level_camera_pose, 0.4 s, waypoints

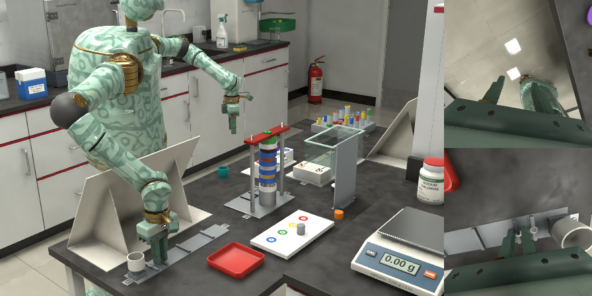R -190 772 1227, 0 100 1, -66 0 -75, 15. L 26 721 2169, 1 100 0, 14 0 -99, 55. Base. Camera 794, -1 35 94, 100 3 0
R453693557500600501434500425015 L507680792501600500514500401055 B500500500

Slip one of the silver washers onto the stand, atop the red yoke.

R453686557500600501434500425000
